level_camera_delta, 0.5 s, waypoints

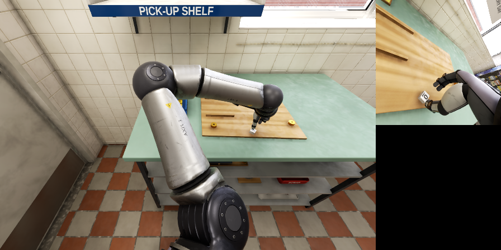R 267 399 410, 0 100 0, 66 0 75, 31, tips 13 17 104, 20 62 106, 6 61 106, -9 34 55. Base. Head -67 45. Camera 458, 0 70 71, 100 0 0

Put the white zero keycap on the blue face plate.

R499533500499499500501t500499500i500500500m500500500r500500500
